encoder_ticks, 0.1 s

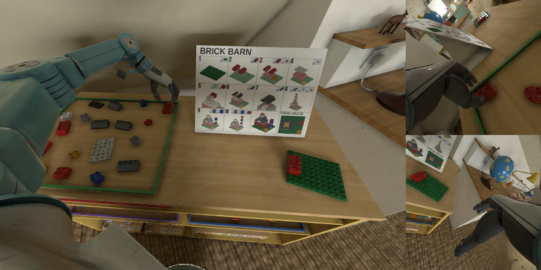R joints 19 82 26 138 78 -88 44, 455 -355 199, 0 0 -100, 100 0 0, 96, tips 15 -12 123, 21 106 124, 4 106 125. L joints 95 63 -77 57 120 -75 -75, 605 459 61, 0 0 -100, -47 88 0, 38, tips 15 -20 124, 21 -73 125, 4 -73 125. Torso joints 111. Base. Head 32 49. Camera 230 41 456, 56 35 -76, 53 -85 0
2269,2977,2349,3615,2930,1050,2543,96,15,-12,123,21,106,124,4,106,125,3134,2766,1174,2694,3415,1193,1197,38,15,-20,124,21,-73,125,4,-73,125,111,0,0,2048,2413,2606

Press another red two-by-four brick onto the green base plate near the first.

2269,2978,2348,3614,2930,1051,2543,96,15,-12,123,21,106,124,4,106,125,3123,2756,1175,2674,3416,1196,1182,39,15,-20,124,21,-74,125,4,-74,125,111,0,0,2048,2412,2606
